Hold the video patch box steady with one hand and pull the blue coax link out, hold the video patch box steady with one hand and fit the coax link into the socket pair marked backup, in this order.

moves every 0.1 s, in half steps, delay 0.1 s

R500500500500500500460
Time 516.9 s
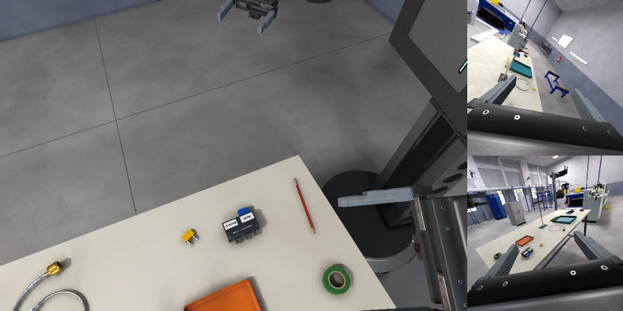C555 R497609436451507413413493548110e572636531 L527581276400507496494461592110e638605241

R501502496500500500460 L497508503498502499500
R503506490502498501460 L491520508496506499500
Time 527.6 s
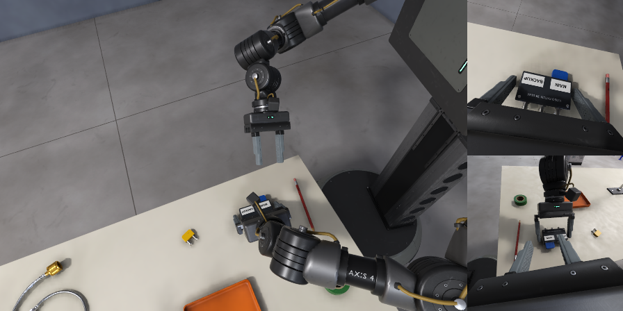C555 R514660358504560420407472474050e534638465 L504691339480574564595500531110e575628275

L500500500500500500460
L502500501500500500460
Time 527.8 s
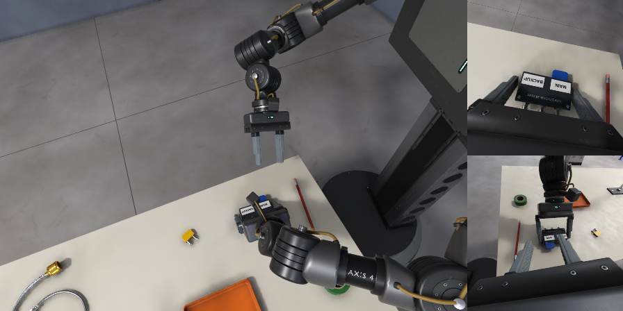C555 R514660358504560420407472474050e534638465 L504692339480574564595500530096e575628275

L502500501500500500490
L500500500500500500490
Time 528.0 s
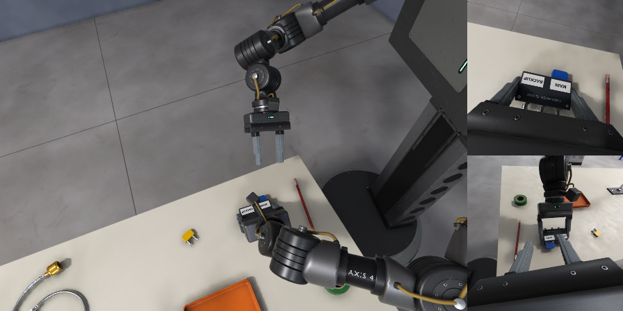C555 R514660358504560420407472474050e534638466 L504692339480574564595500530090e575628275

L500500500500500500490
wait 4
L500486500499500502500
L500470500501502504500
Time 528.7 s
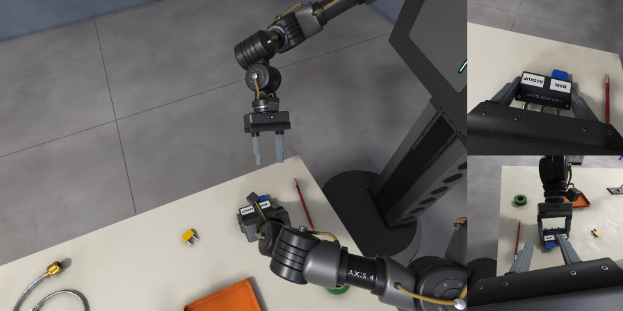C555 R514660358504560420407472474050e534638466 L504692339480574564595500530090e575628275

L502440501503502511500
L505416504505504518500
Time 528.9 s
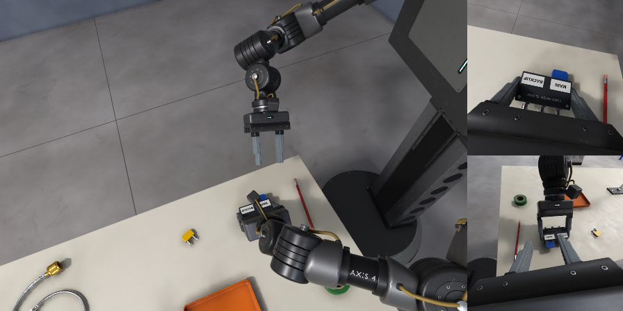C555 R514660358504560420407472474050e534638466 L504689339479574564595501530090e576627274

L513404506505504524500
L521408508507506527500
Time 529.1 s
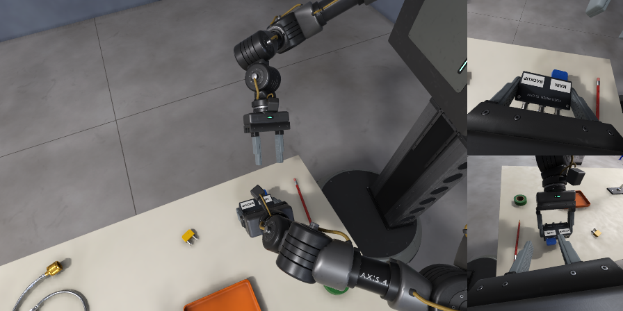C555 R514660358504560420407472474050e534638465 L505680339475572565595507529090e578625270

L527424508507506525500
L529442508506504523500
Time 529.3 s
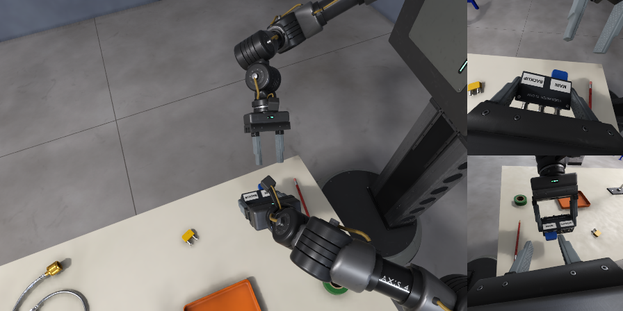C555 R514660358504560420407472474050e534638466 L507670340469568567595516528090e583624265

L523462507504502516500
L517476505503502511500
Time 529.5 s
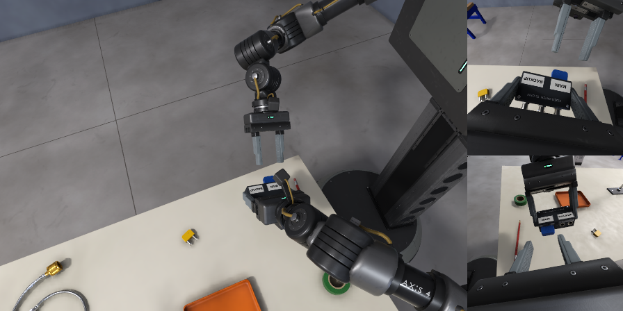C555 R514660358504560420407472474050e534638466 L510664340464564568593524527090e587623262

hold
hold
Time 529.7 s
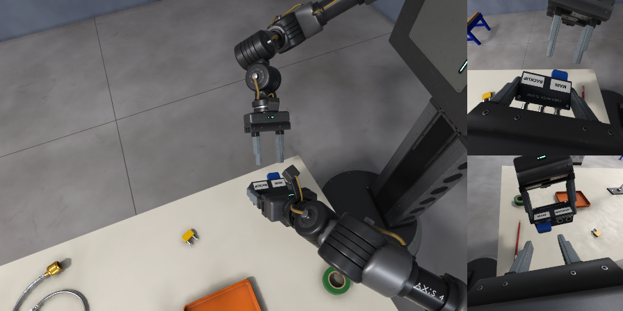C555 R514660358504560420407472474050e534638466 L512661341462561569593528526090e590623260

hold
hold
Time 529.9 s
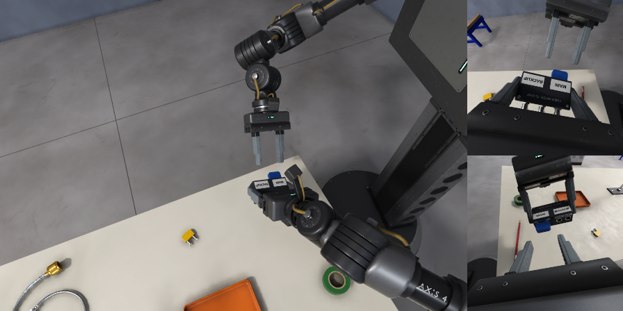C555 R514660358504560420407472474050e534638466 L512661341462561569592528526090e590623260

R506504481 L502498501
R509506463
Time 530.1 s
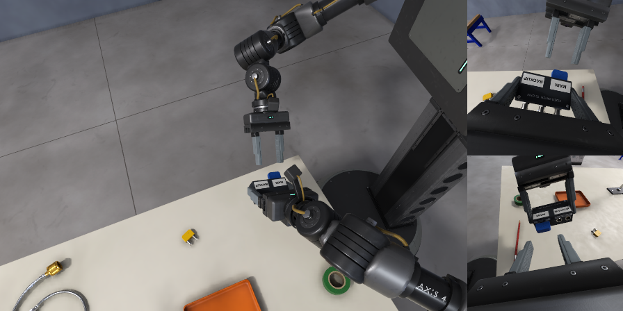C555 R514660358504560420407472474050e534638466 L512661341462561569592528526090e590623260

R508506459
R506506464
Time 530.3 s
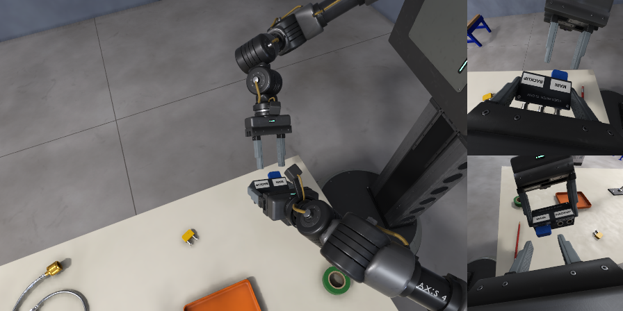C555 R515660355504560420407472474050e535638462 L512661341462561569592528526090e590623260

R505504476
R503502488
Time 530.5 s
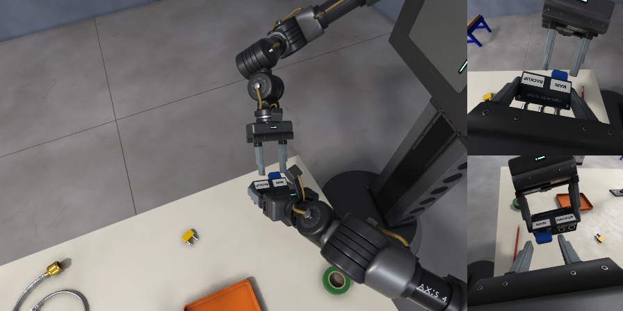C555 R516661351504560420407472474050e535638459 L512661341462561569592528526090e590623260

R504500495
hold
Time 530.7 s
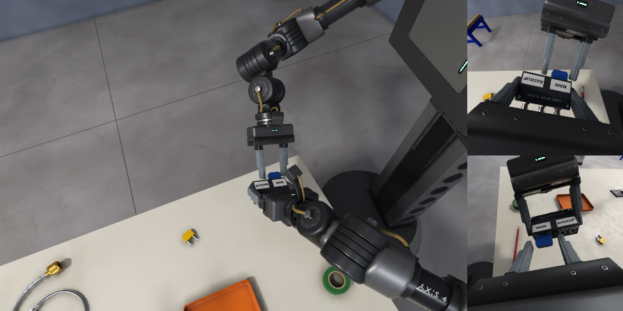C555 R516662348504560420407472474050e535638458 L512661341462561569592528526090e590623260

hold
R500500500500500500460
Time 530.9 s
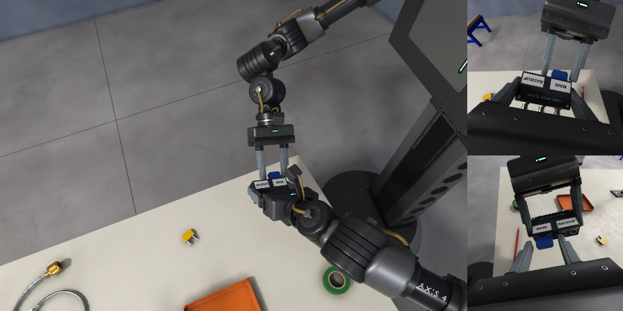C555 R516662348504560420407472474050e535638457 L512661341462561569592528526090e590623260

R499500502500500500460
R499498502500500500460
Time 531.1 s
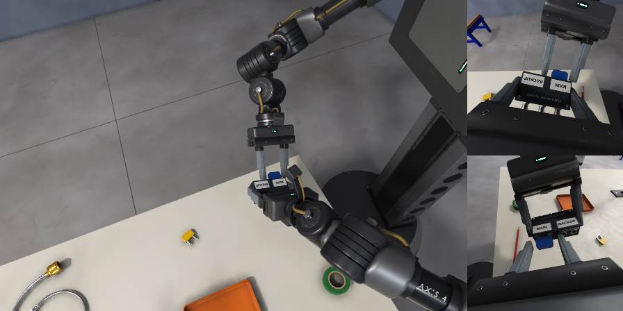C555 R516662348504560420407472474050e535638457 L512661341462561569592528526090e590623260

hold
hold
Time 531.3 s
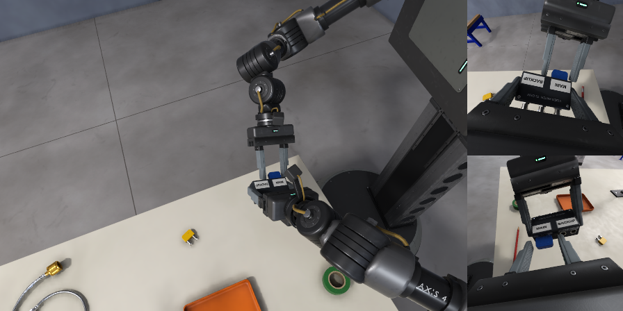C555 R516661348504560420407472474050e535638457 L512661341462561569592528526090e590623260

hold
R502500501500500500463
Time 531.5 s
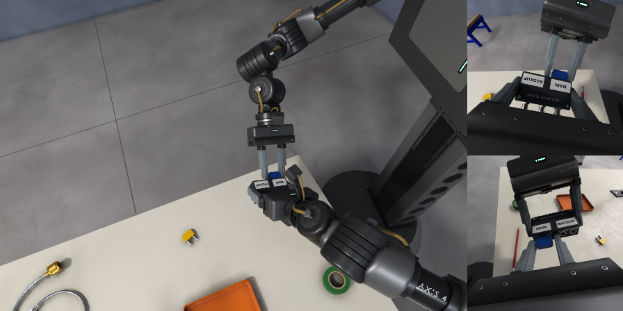C555 R516661348504560420407472474037e535638457 L512661341462561569592528526090e590623260

hold
hold
hold
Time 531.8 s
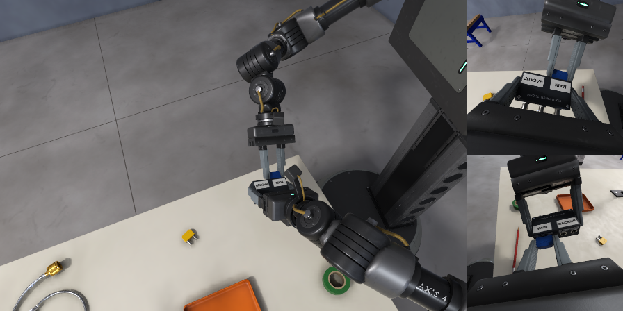C555 R516662348504560420407472474031e535638457 L512661341462561569592528526090e590623260

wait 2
R499500502 L501500498500502500500
R499498504 L501500496
R497498510 L502500494498502499500
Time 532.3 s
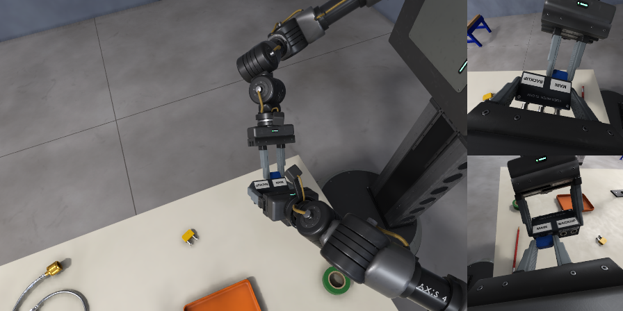C555 R516662348504560420407472474031e535638457 L512661341462561570592528526090e590623260

R498498514 L502500492
R496498522 L503502490
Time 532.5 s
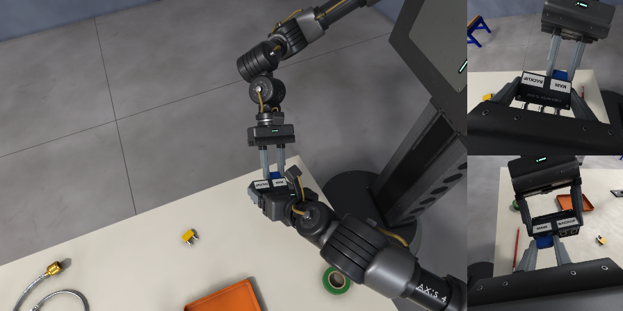C555 R516661348504560420407472474031e535638458 L512661341462561570593528526090e590623260

R492496529 L503502490
R488494534 L502500492
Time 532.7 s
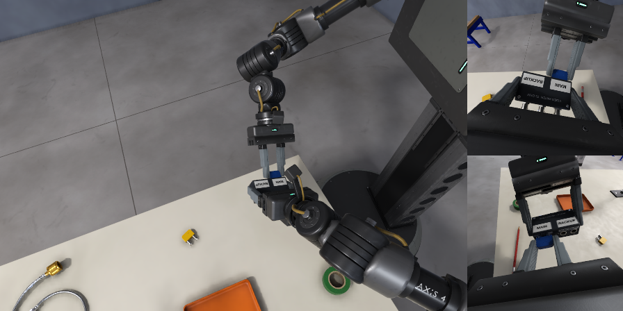C555 R516661349504560420407472474031e535638459 L512661342462561570593528525090e590623260

R485490529 L500498500500500500500
R476490512 L498498506
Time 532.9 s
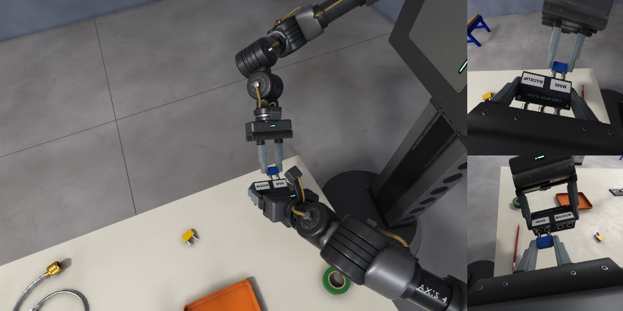C555 R515661352504560420407472474031e534638462 L512661340463561570593528525090e590623260

R463488498
R460488486
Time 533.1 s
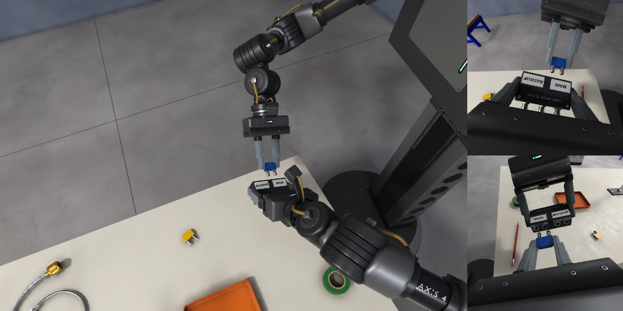C555 R512660355504560420407472474031e533636463 L512661341462561570593528525090e590623260

R462488481
R473492478
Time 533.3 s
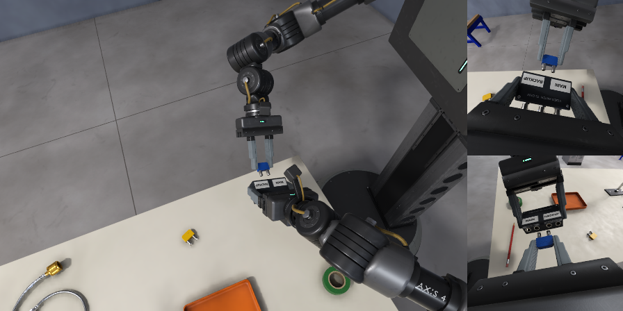C555 R508659353504560420407472474031e532633460 L512661341462561570593528525090e590623260

R485494479
R495498488
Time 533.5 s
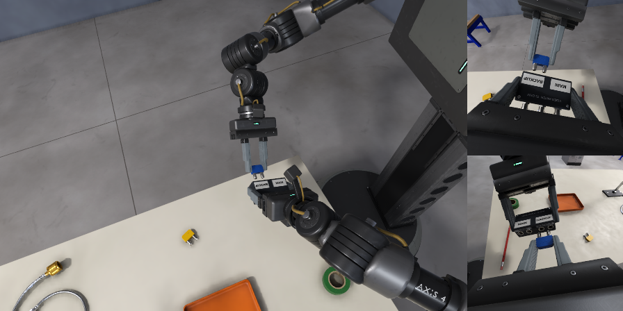C555 R505658351504560420407472474031e530631457 L512661341462561570593528525090e590623260

hold
hold
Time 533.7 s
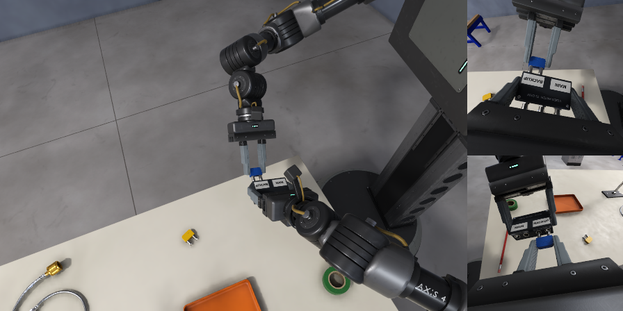C555 R504657349504560420407472474031e530630456 L512661341462561570593528525090e590623260

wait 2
R502502499
R504502495
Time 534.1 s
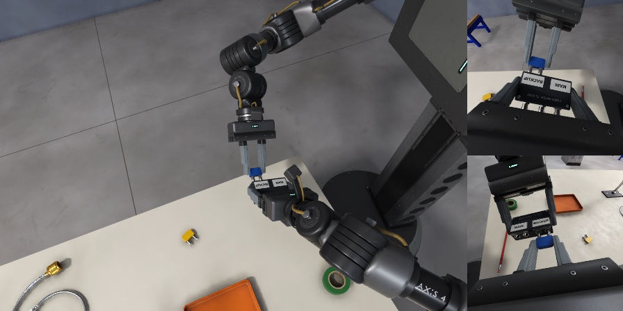C555 R504658349504560420407472474031e530630456 L512661341462561570593528525090e590623260

R505502491 L499498502
R503500490
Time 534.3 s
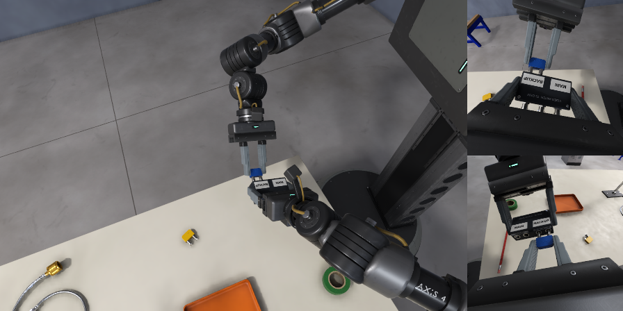C555 R504658349504560420407472474031e530630456 L512661341462561570593528525090e590623260

R503500488498500499500 L501498504
R505502483 L500496508502502501500
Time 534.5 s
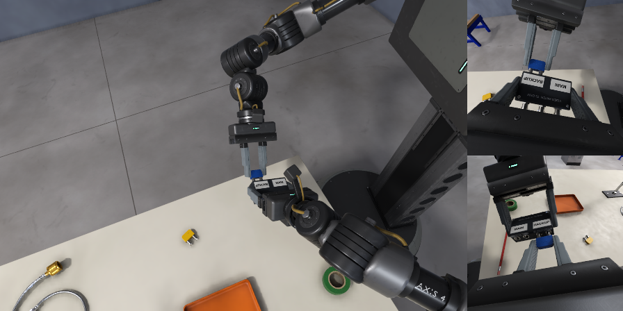C555 R504658348504560420407472475031e530630455 L512661341462561569593528526090e590623260

R506502481 L499496510
R505502483 L498496514501504502500
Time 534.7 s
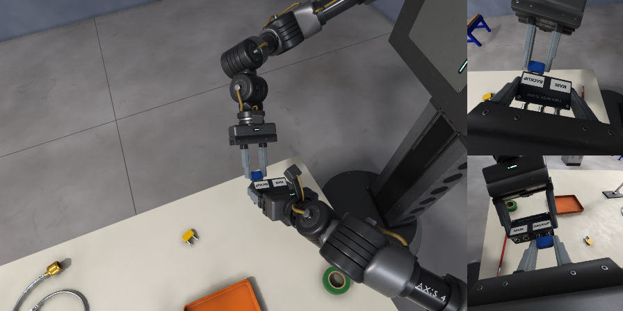C555 R505658347504560420407472475031e531630454 L512661341462561569593528526090e590623260

R508500481 L499494516
R508500479e508508481 L499494518503506503500
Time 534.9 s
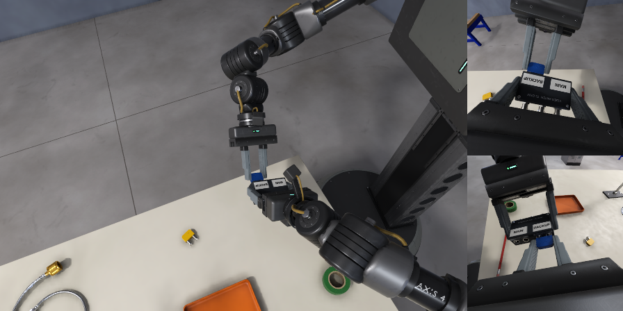C555 R505658346504560420407473475031e530630453 L512661341462562569593528526090e590623260

R508502481 L499494516
hold
